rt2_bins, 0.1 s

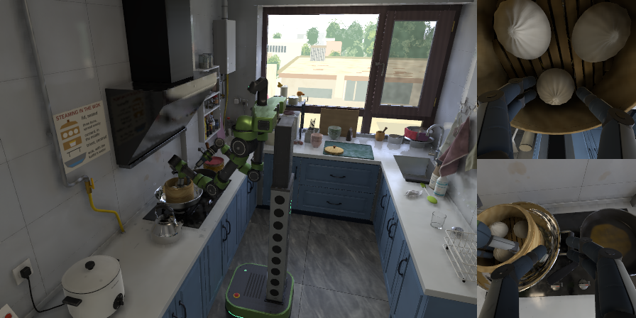R 537 -162 496, 67 0 -74, 1 -100 1, 30, tips 0 -24 146, 12 23 146, -12 23 146. L 566 -3 394, -9 1 -100, -10 -100 0, 62, tips 0 40 145, 12 -40 147, -12 -39 146. Base. Camera -316 1833 1437, 24 -89 -38, -97 -26 0

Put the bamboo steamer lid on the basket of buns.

0 128 128 128 128 128 128 195 128 128 128 128 128 128 128 128 128 128 128 129 128 128 128 127 128 128 128 128 128 128 128 128 128 128 128 128
